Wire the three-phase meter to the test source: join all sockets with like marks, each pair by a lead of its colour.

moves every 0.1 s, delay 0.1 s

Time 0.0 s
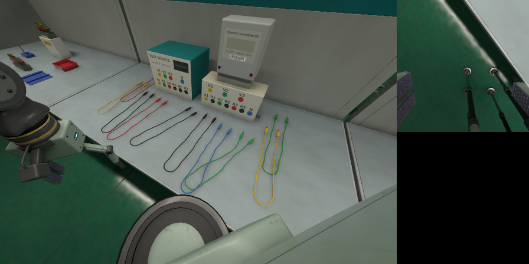C550 R426583289500600500594500533120e422543201 E480550

hold
R501500500
R503500502501499499500
R508499506503497496500
R514498511505495493500e500500500
R520496515507493490500e501499499
R526493517508491488500e501499500
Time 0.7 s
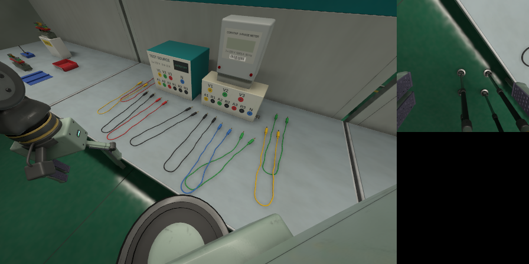C550 R430582292507600505592492538120e422543201 E480550

R532489521509488484500e501500498
R537484524510486480500e501500498
R540478527511483477500e501501498
R544471529510481473500e500502498
R546463530509479468500e501502498
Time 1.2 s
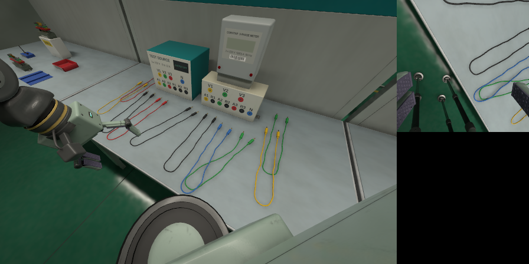C550 R446576303531592524576461552120e422542201 E480550

R545453530507478464500e501502498
R542443531505476459500e500503498
R537435529502476455500e500504498
R529428528499476451500e500504497
R519422526496476448500e500504497
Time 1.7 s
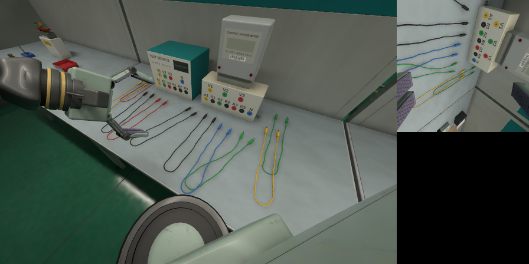C550 R469550318565556551511426566120e423542200 E480550

R508418524493477444500e500504497
R495419521490479440500e500505497
R482425519488482438500e500505497
R470431518487484436500e499505498
R461440516485487435500e499504498
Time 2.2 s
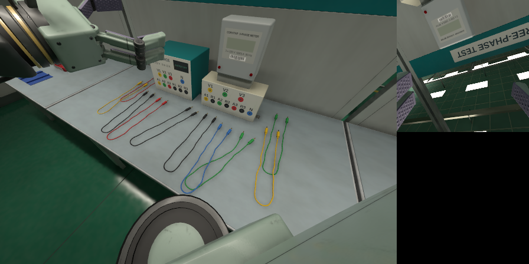C550 R469506331564492577423483562120e424542199 E480550

R453453513484489434500e499505498
R448468512484491434500e499505498
R446482511484492434500
R448496509483494435500
R454510506484495438500
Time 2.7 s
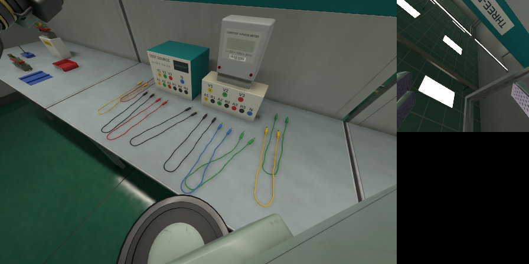C550 R447488337525467591449575541120e425542198 E480550

R460521504484495440500
R467529503484495443500
R475535500484494446500e499502499
R484538497485494451500e499503499
R492540494485495454500
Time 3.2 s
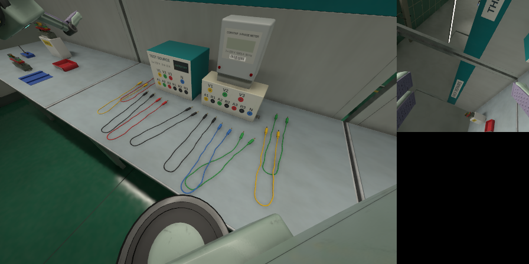C550 R428499340491490599543589514120e425543197 E480550

R498539493485495458500
R504536491485495463500
R507532491487495469500e501498500
R509529490488496473500
R509525491489497477500
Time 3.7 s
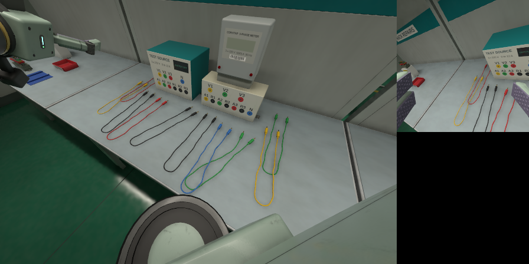C550 R427519336486524596592540503120e426543196 E480550

R509520491491497482500
R508514493493498486500
R506509495495499491500
R503505497497499495500
hold
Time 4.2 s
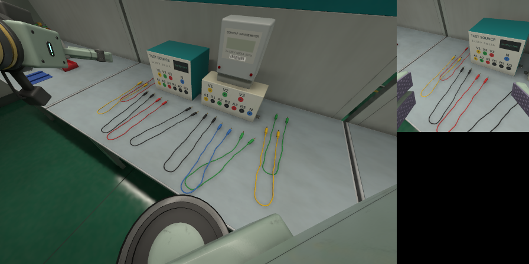C550 R432528332493541591599511503120e426543196 E480550

R501500500499500500500
R500500500
hold
hold
B501502497
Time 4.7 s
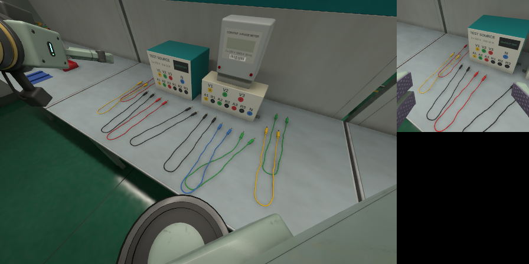C550 R432529331493543590599509504120e426542196 E480550

B503506493
B506511488
B508515484
B511518479
B513521474
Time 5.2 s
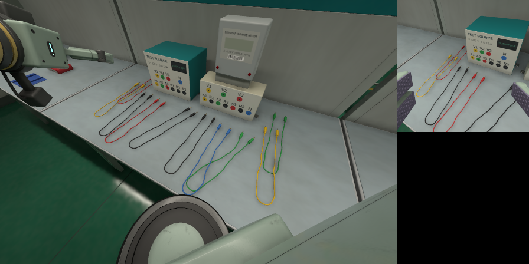C550 R432529331492543590599510504120e427542195 E480550

B515525470
B517530466
B518532463
B520534460
B522536457
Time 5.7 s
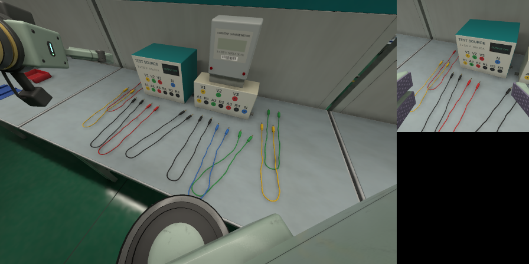C550 R432529331492543590599510504120e428542194 E480550

B523539454
B525542451
B526543449
B526543449
B526544448
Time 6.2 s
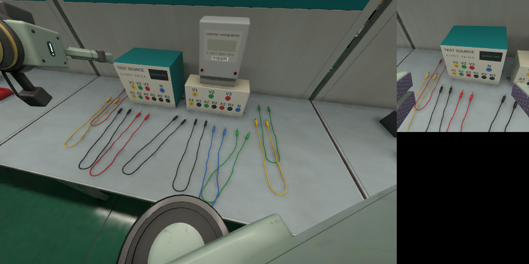C550 R432529331492543590599510504120e429542194 E480550

B527545446
B528545446
B528545446
B527544448
B526543448
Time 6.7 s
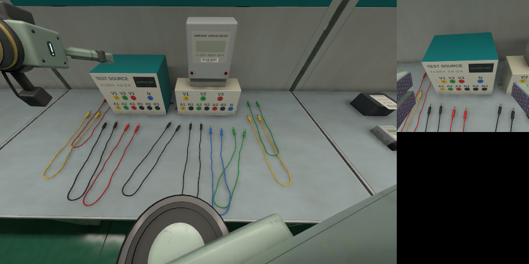C550 R432529331492543590599510504120e429542194 E480550

B525542451
B523539454
B522537456
B521535459
B519532462
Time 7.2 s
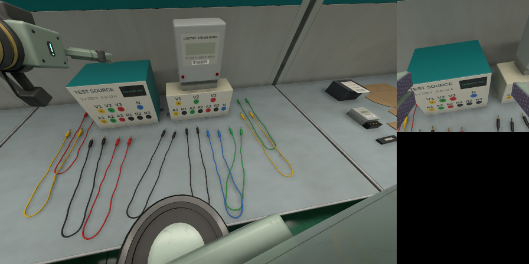C550 R432529331492543590599510504120e426542196 E480550

B517529466
B515526469
B513523473
B511519478
B508515483
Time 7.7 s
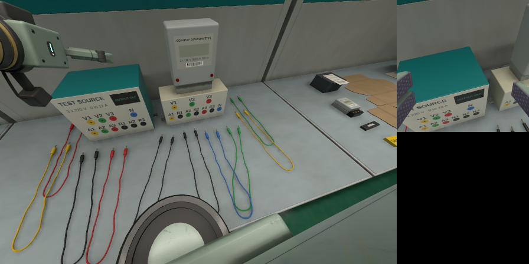C550 R432529331492543590599509504120e427542195 E480550

B506511487
B504507492
hold
hold
hold
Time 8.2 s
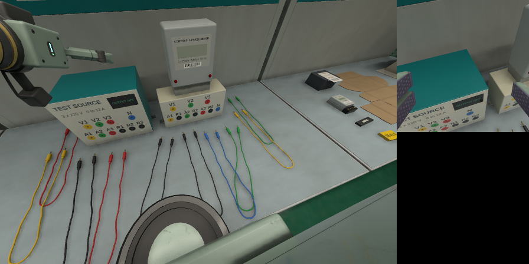C550 R432529331493543590599509504120e426542196 E480550

hold
hold
E502500
E518496
E545491
E569487
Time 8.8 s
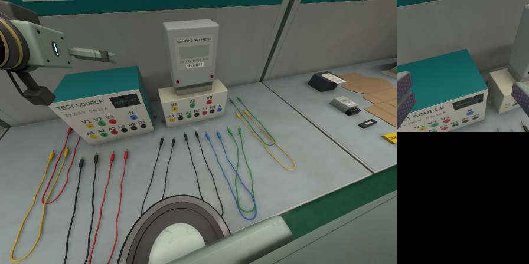C549 R435529333495543590600510501120e425542198 E482549

E576486
E559489
hold
hold
hold
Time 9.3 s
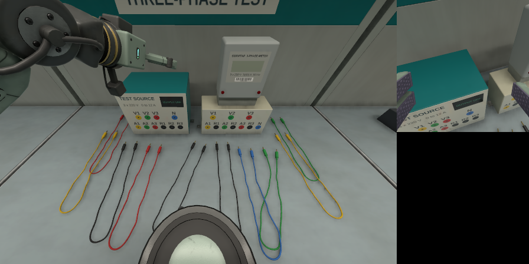C546 R469530347522543587595510471120e419544221 E499546

hold
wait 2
R502506498498500501460
R505514496495500501460
R509526494490500502460
R512535492487500503500e499496508
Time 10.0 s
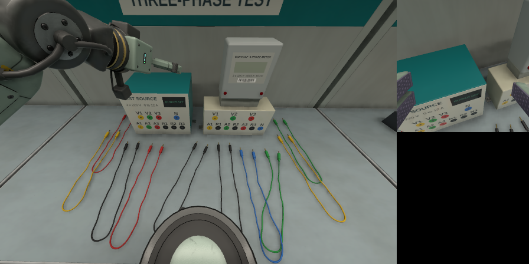C546 R471534346523547585595509470120e419543221 E500546

R515542491484501504500e497497514
R517547490482501505460e498493517
R517550491481501505460e496495524
R517550492481500505460e492501534
R517550495482500504460e492503541
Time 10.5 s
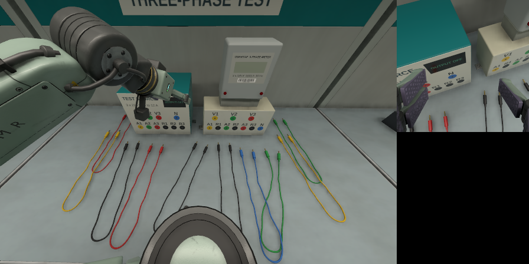C546 R479557341519572567594507466089e418541229 E500546

R517548497482501504460e493504546
R518549498481501505460e494506552
R518550499481501505460e498505554
R517547502483500505465e501507553
R515542503484500504500e504509551
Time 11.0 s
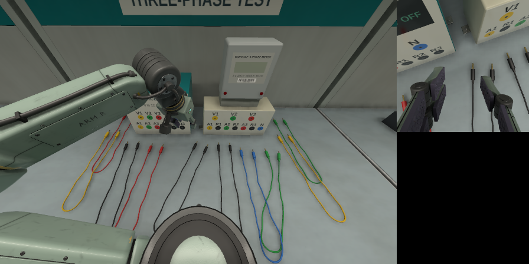C546 R489586340512592537593503463039e415545259 E500546

R513535503486500503500
R511529503489500503500
R507520502493500502500
R504513501495501501500
R502506500
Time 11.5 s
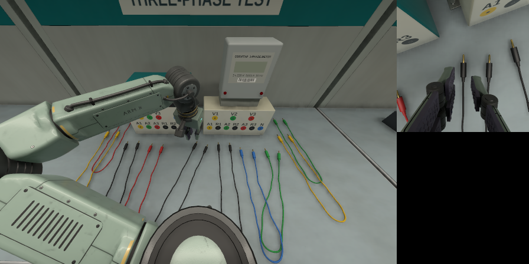C546 R494599341508598520593500462022e418546274 E500546

hold
hold
hold
R499507500500500500497
R499514500
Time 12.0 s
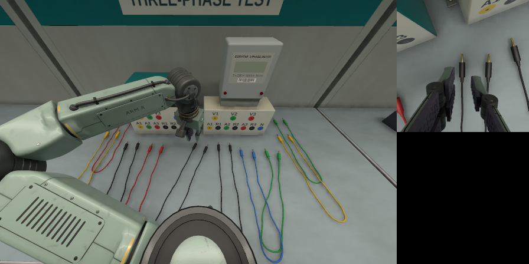C546 R495600341508598519593500462022e418546274 E500546

R499523500e498505500
R499528499e497507500
R499527499
R499523499
R500517500
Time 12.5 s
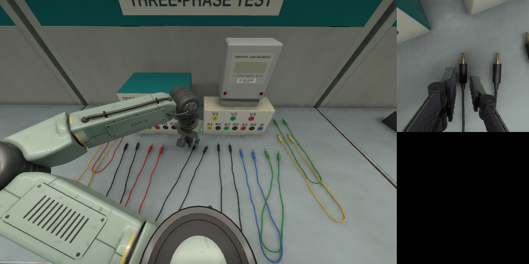C546 R494612341508598519593500462019e417550275 E500546

R500511500
R500506500
hold
R500502500500500500481
hold
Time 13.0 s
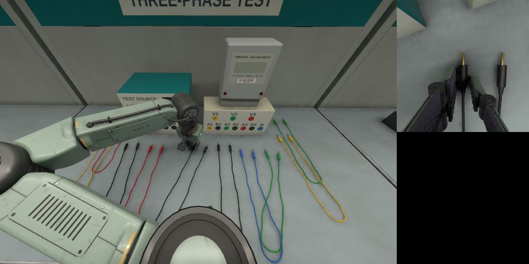C546 R494616341508598519593500462019e417552276 E500546

hold
hold
hold
hold
R501501499500500500500
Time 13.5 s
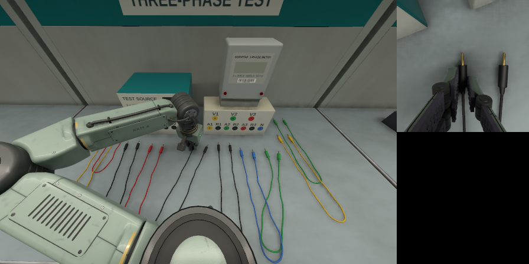C546 R494616341508598519593500462011e417552276 E500546

hold
R501500499
R500495497
R498487495
R493479495500499500500
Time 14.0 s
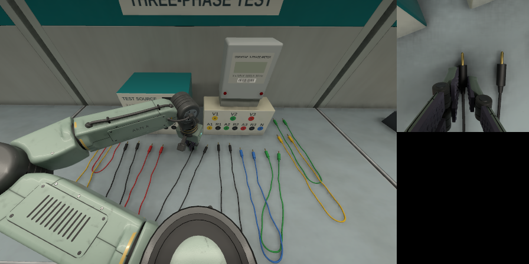C546 R494615340508598519593500462011e416552275 E500546

R490476497500497500500e499490486
R485479502500491500500e500488486
R482485506500485500500e502487489
R481490509500481500500e501494495
R482494512500481500500e498507502
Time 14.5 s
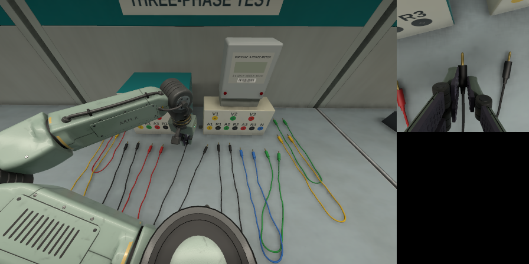C546 R487605341505598520597500477011e416547269 E500546

R483497516500485500500e498510507
R486500518500489500500
R492502516
R497504512
hold
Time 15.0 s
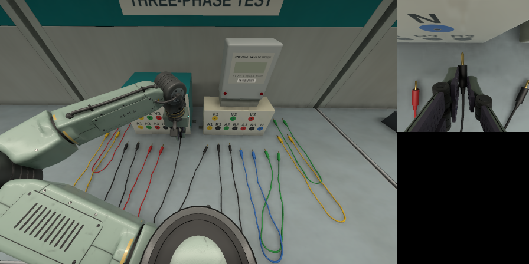C546 R480605349501598521600500497011e416550271 E500546

R500501502
hold
hold
R500501504
R500501507500501500500
R500501508
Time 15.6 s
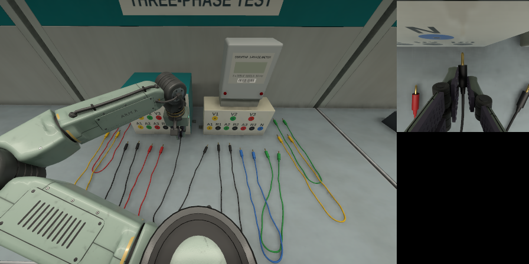C546 R480605350501598521600500497011e416550273 E500546

R500500508500501500500
R501500508
R501500510
R500500511
R500500511
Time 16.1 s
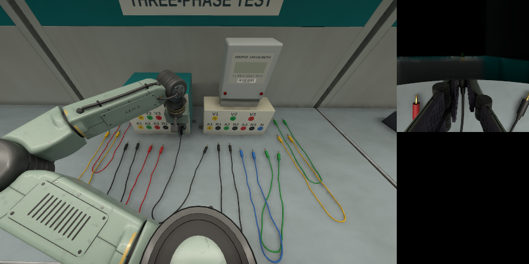C546 R480606354501598520600500496011e418551277 E500546

R500500511
R500500511
Re502497502
hold
R500500504
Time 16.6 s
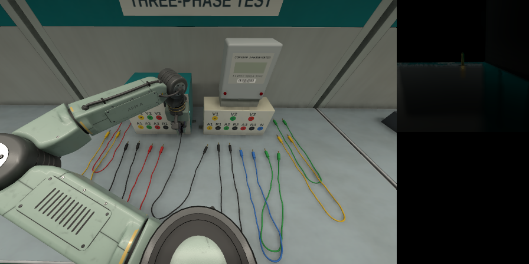C546 R480606357501598520600500496011e418551279 E500546

R500500500
R500500499
hold
hold
hold
